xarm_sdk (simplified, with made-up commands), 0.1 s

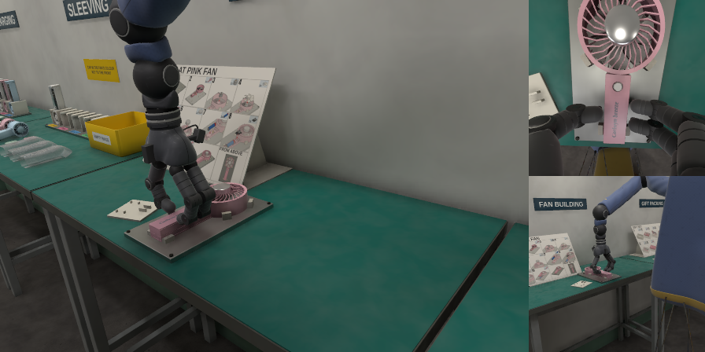R 633 -102 34, -1 -2 -100, -17 -98 2, 39, tips 0 -31 158, 15 30 160, -15 30 160. Base. Camera 148 -634 376, 77 52 -36, 54 -84 -7
arm.set_servo_cartesian([633.1, -102.4, 34.1, 178.8, 0.5, -10.0])
arm.set_gripper_position(215)
arm.move_thumb(0.0, -31.4, 158.4)
arm.move_index(15.2, 29.5, 159.6)
arm.move_middle(-15.2, 29.7, 159.8)
base.move(0.0, 0.0, 0.0)

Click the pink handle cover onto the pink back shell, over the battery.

arm.set_servo_cartesian([632.9, -103.2, 37.8, 178.8, 0.5, -10.0])
arm.set_gripper_position(228)
arm.move_thumb(0.0, -34.3, 160.0)
arm.move_index(15.2, 33.7, 162.7)
arm.move_middle(-15.2, 33.9, 163.0)
